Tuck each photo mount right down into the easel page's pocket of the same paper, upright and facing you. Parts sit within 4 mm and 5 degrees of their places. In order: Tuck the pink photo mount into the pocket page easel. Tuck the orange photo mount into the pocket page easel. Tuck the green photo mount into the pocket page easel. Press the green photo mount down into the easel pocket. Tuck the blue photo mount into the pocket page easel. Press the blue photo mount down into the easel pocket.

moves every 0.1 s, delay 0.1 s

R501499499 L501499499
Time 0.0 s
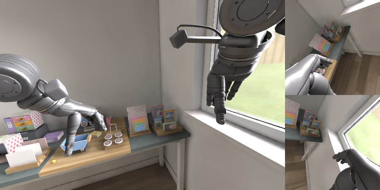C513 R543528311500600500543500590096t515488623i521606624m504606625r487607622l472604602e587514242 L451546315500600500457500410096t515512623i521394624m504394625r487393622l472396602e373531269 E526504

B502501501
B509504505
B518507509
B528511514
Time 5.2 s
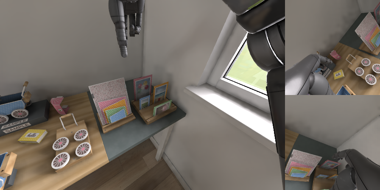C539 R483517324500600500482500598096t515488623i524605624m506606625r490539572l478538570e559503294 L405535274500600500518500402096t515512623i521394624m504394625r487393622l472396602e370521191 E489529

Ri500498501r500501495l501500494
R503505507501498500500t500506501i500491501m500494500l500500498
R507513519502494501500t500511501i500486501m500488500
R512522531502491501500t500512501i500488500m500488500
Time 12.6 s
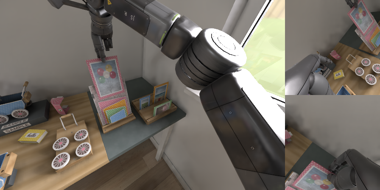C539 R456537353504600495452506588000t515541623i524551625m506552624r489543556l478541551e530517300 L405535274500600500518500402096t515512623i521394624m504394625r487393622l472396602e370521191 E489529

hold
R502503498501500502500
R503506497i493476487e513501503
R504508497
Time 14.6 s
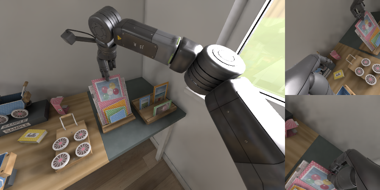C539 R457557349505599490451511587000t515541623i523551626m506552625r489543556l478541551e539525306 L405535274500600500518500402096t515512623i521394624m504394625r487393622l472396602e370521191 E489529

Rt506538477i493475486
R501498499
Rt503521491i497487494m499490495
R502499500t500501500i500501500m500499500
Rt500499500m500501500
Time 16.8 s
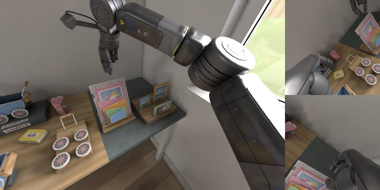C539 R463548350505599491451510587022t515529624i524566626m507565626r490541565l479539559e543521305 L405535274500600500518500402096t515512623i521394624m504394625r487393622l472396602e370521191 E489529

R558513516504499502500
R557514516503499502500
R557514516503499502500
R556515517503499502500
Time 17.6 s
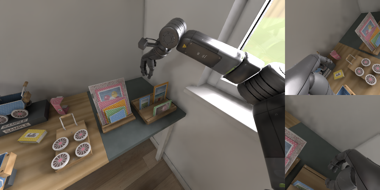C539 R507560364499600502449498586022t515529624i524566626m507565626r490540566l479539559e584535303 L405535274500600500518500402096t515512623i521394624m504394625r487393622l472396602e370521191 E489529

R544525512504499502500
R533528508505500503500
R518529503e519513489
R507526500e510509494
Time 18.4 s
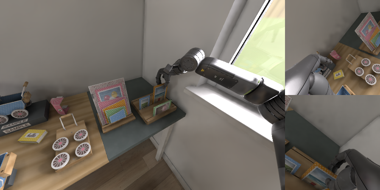C539 R526578370495599509448490585022t515529624i524566626m507565626r490540566l479539559e600546295 L405535274500600500518500402096t515512623i521394624m504394625r487393622l472396602e369521191 E489529

hold
R500499499
hold
R499500499
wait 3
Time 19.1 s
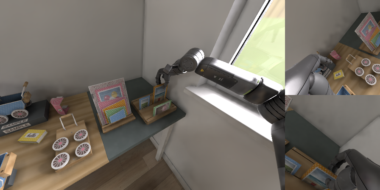C539 R526578370495599509448490585022t515529624i524566626m507565626r490540566l479539559e600546296 L405535274500600500518500402096t515512623i521394624m504394625r487393622l472396602e369521191 E489529

Rt500502500i500497500m500496500
Rt500504500i500494500m500494500
hold
Rt500504500i500494499m500494499
Rt500504500i500494500m500494500
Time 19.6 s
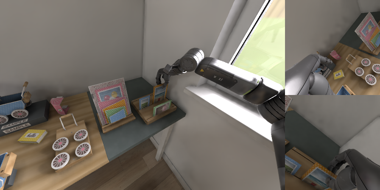C539 R526578370495599509448490585014t515532624i524561626m507560626r490540566l479539559e600546296 L405535274500600500518500402096t515512623i521394624m504394625r487393622l472396602e369521191 E489529

Ri500495500m500494500
Rt499504500i500495500m500495500
Rt499504500i500494500m500496500
Rt500504500
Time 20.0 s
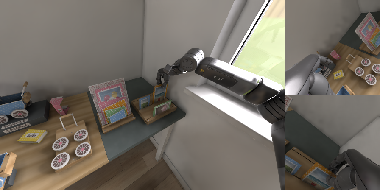C539 R526578370495599509448490585003t515536624i524555626m507553626r490540566l479539559e600546296 L405535274500600500518500402096t515512623i521394624m504394625r487393622l472396602e369521191 E489529

Rt500501500i500499500
Rt502517494i498492496m499491495r500500499l500500499
Rt504533483i495485491m498484489r500500497l500500497
R501497499t507543473i494479488m497479485
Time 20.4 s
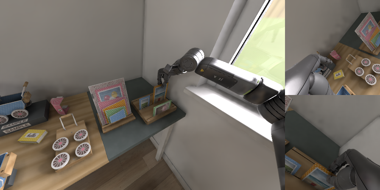C539 R526578370495599509448490585000t515538624i524551626m507551626r490540566l479539559e600546296 L405535274500600500518500402096t515512623i521394624m504394625r487393622l472396602e369521191 E489529

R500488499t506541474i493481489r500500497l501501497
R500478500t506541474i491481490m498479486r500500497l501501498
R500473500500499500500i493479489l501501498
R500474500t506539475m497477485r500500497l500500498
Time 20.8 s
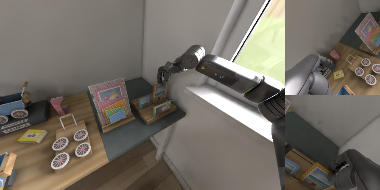C539 R526574370495599509448490585000t515541623i524551625m506551625r490540562l479540556e599545296 L405535274500600500518500402096t515512623i521394624m504394625r487393622l472396602e369521191 E489529

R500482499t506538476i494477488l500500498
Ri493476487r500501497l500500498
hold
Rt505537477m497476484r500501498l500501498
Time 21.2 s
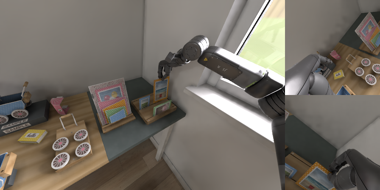C539 R525567370495599509448490585000t516542623i524552626m507552626r490540559l479540553e598542296 L405535274500600500518500402096t515512623i521394624m504394625r487393622l472396602e369521191 E489529

hold
R499493494
R496483485499500499500m497476483r500501499
R487475476498499499500
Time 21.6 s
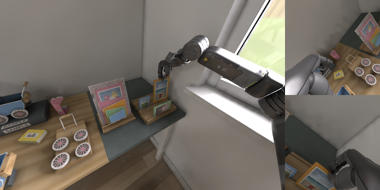C539 R525567370495600509448490585000t516542623i524552626m506552626r490541557l478541551e598542296 L405535274500600500518500402096t515512623i521394624m504394625r487393622l472396602e369521191 E489529

R472472471497498499500
R460474472497499499500r500502499
R452476474497499498500
R450480477
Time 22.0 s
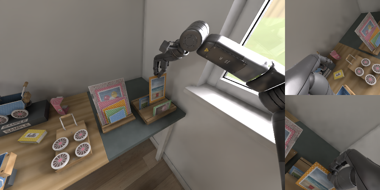C539 R515557360496600505446493584000t516542623i524552626m506551626r490542556l478541551e594536298 L405535274500600500518500402096t515512623i521394624m504394625r487393622l472396602e369521191 E489529

R448482478498499499500e463478511 Le500500499
R448484480498499499500
R447485481498499499500
R447486482498499499500
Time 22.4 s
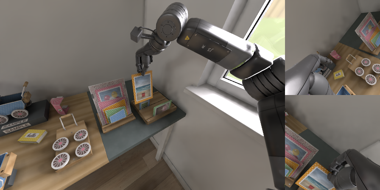C539 R495550351498600502445497584000t516542623i524552626m506551626r490543556l478541551e579527303 L405535274500600500518500402096t515512623i521394624m504394625r487393622l472396602e370521191 E489529

R446487483498499500500
R446489486498499500500
R447492489498498499500
R456497494498498499500t504536478m497475482
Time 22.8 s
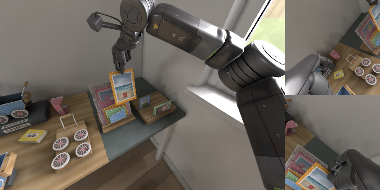C539 R473545345500600499444501583000t516542623i524552626m506551626r490543556l478541551e559522305 L405536274500600500518500402096t515512623i521394624m504394625r487393622l472396602e370521191 E489529

R469504503498499499500
R483508511
R490508514
R494506511
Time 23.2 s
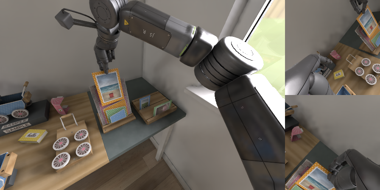C539 R459546345502600496443504582000t516542623i524552626m506551626r490543556l478541551e544521305 L405536274500600500518500402096t515512623i521394624m504394625r487393622l472396602e370520191 E489529

R497503505
hold
hold
hold
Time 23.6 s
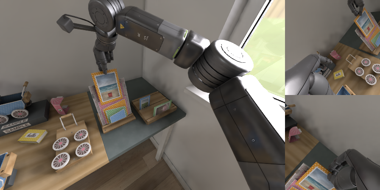C539 R456548348501600496443504582000t516542623i524552626m506551626r490543556l478541551e541522305 L405535274500600500518500402096t515512623i521394624m504394625r487393622l472396602e370520191 E489529

hold
hold
hold
R502498499
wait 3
R502501498501500500500
R502504497502500500500
R503506497t503536479m497475481
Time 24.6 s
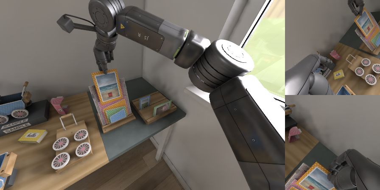C539 R457548348501600497443503582000t516542623i524552626m506551626r490543556l478541551e542522305 L405535274500600500518500402096t515512623i521394624m504394625r487393622l472396602e370520191 E489529

R503505498
R505504500
R507502501499500499500
R506502501
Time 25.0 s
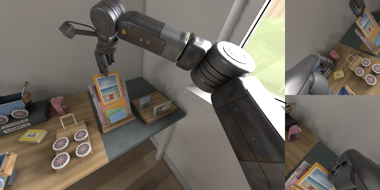C539 R458551348502600498443503582000t515542623i524552626m506551625r490543556l478541551e544523306 L405535274500600500518500402096t515512623i521394624m504394625r487393622l472396602e370520191 E489529

R504502499
R503506497
R503508496
R501511496499500499500
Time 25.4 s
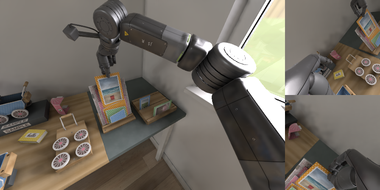C539 R459552348502600497443504582000t515542623i524552626m506551625r490543556l478541551e545524306 L405535274500600500518500402096t515512623i521394624m504394625r487393622l472396602e370521191 E489529

R499510496
R498506497499500499500
R500501498
hold
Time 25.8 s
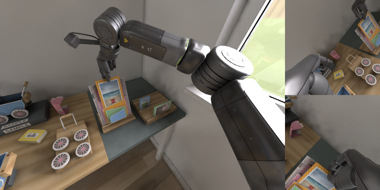C539 R459557347503600496443505582000t515542623i524552626m506551625r490543556l478541551e545526307 L405535274500600500518500402096t515512623i521394624m504394625r487393622l472396602e370520191 E489529

hold
R501499498t501520492i497488495m498486492
R500500498t500501500i500499500m500499500
Rt500499500i500501500m500501500
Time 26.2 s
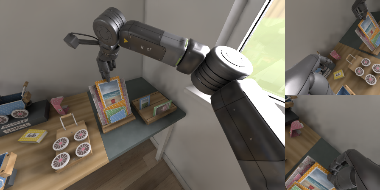C539 R459557346504600496443506582000t516541623i525552626m508551626r490543556l478541551e545526307 L405535274500600500518500402096t515512623i521394624m504394625r487393622l472396602e370520191 E489529

R501499498t499499499i499501499m499501499
R502496498t499499499i499502499m499502499
R502493498t500498499i499502499m499502499
R502488499t500491501i500509500m500510500r500498504l500500502
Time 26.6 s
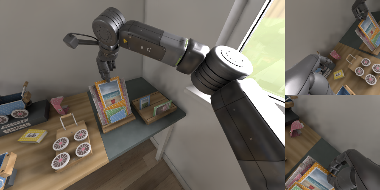C539 R458556346504600496443506582001t515539623i524555625m507555626r490543556l478541551e545526306 L405535274500600500518500402096t515512623i521394624m504394625r487393622l472396602e370520190 E489529

R501484500t500489501i500513499m499514499l500499503
R501479501t500492501r500498507l501498506
R501477501i500504500m500504500r500500504
R501483500i500499501r500500504l500500503
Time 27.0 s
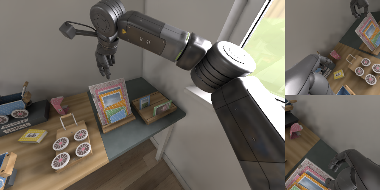C539 R458550347504600495443506582024t515529624i524567624m506568625r490541561l478540556e544523306 L405535274500600500518500402096t515512623i521394624m504394625r487393622l472396602e370521191 E489529

Rl500500502
R502499500m500498500r499500502l500500502
Rm500499500
Rr500499501
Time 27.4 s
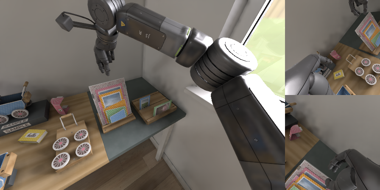C539 R458547347504600496443506582022t515528624i524566626m506566625r490541564l478539559e542521305 L405535274500600500518500402096t515512623i521394624m504394625r487393622l472396602e370520191 E489529

R503499496502500498500r500499501
R507499489505500494500
R511502483508499490500r500500501
R516508479511499488500
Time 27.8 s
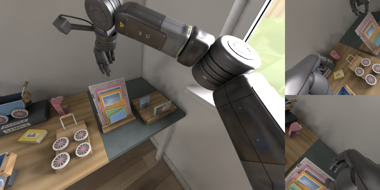C539 R460547344509600500443505582022t515528624i524565626m506566625r490540565l478539559e543520304 L405535274500600500518500402096t515512623i521394624m504394625r487393622l472396602e370520190 E489529

R519516478512498486500
R523522478513498485500
R525529480513499485500
R527534481513499485500
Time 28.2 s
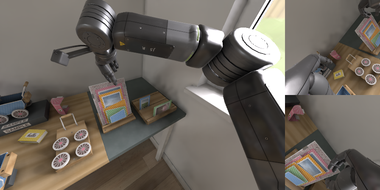C539 R469555337528594517442502581022t515528624i524565626m506566625r490540566l478539559e548517303 L405535274500600500518500402096t515512623i521394624m504394625r487393622l472396602e370520191 E489529

R529538483512499485500e506496498
R531541485512499485500e504498499
R532543489512499485500e500504502
R533544492512499485500
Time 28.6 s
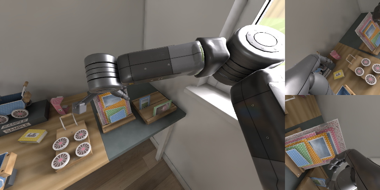C539 R481570331546582534441500581022t515528624i524565626m506566625r490540566l478539559e551515302 L405535274500600500518500402096t515512623i521394624m504394625r487393622l472396602e370520191 E489529

R535544495512498485500
R536543498512498485500
R537540503513499485500
R538538507513499485500
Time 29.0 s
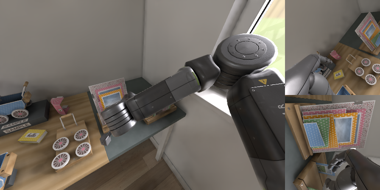C539 R495587331560564548439498579022t515528624i524565626m506566625r490540566l478539559e550519304 L405535274500600500518500402096t515512623i521394624m504394625r487393622l472396602e370521191 E489529

R536532510511499486500
R533526513509499489500
R529519514506500493500
R526514513503500497500
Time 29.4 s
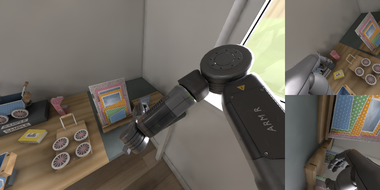C539 R509599336569545557437498578022t515528624i524565626m506566625r490540566l478539559e548525307 L405535274500600500518500402096t515512623i521394624m504394625r487393622l472396602e370521191 E489529

R520509510
hold
hold
R500499499
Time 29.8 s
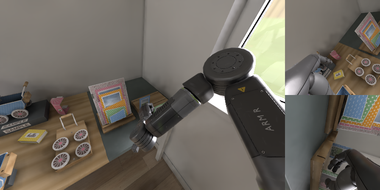C539 R515603339570543558437497578022t515528624i524565626m506566625r490540566l478539559e552527307 L405535274500600500518500402096t515512623i521394624m504394625r487393622l472396602e370521191 E489529

hold
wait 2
Rt500503501i500494500m500495500
hold
Rt500504500i500494500m500495500
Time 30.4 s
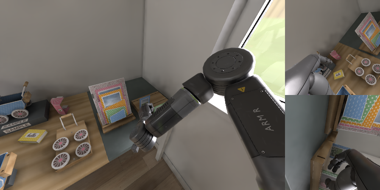C539 R515603339570543557437497578021t515529624i524564626m506565625r490540566l478539559e552527307 L405535274500600500518500402096t515512623i521394624m504394625r487393622l472396602e370521191 E489529

Rt500506500i500494500m500495500
Rt500506500i500494500m500495500
Ri500494500m500495500
Rt500505500i500494500m500494500
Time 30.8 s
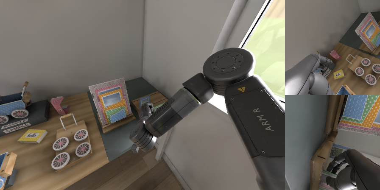C539 R515603339570543557437497578007t515535625i524556626m506558626r490540566l478539559e552527307 L405535274500600500518500402096t515512623i521394624m504394625r487393622l472396602e370521191 E489529

Rt499505500m500494500
R501493500t499506499
R501484500t501510496i498493497m499496497
R501476500t503527487i495485493m499489492r500500497l501500498
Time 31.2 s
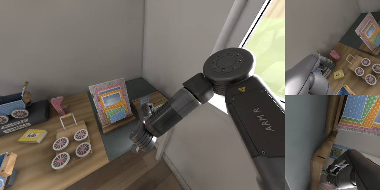C539 R515602339570543557437498578000t515538625i525552626m507552626r490540566l478539559e552526307 L405535274500600500518500402096t515512623i521394624m504394625r487393622l472396602e370521191 E489529

R500473500t506540476i493478489m498482487
R500478500t507543473i493477488m498480487r500500497l501500497
Ri494476487r500500497
R501496499l500500498
